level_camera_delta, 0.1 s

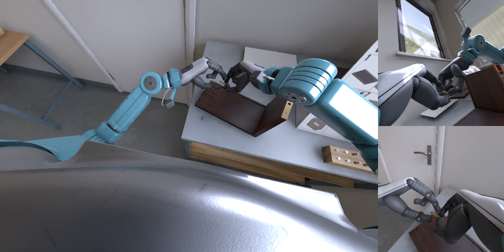R 124 357 292, -57 82 7, 12 0 99, 0, tips 17 36 107, 19 53 108, 7 45 64. L 105 339 291, 86 50 -6, -48 76 -44, 7, tips 15 -31 124, 15 -62 125, 6 -44 74. Base. Head 12 69. Camera 1264, 0 93 36, 100 0 0

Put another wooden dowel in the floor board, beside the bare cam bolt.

Rt501504498i501497498m500500500 L500500500500500500494t500496500i501505500m500500501 B500500500
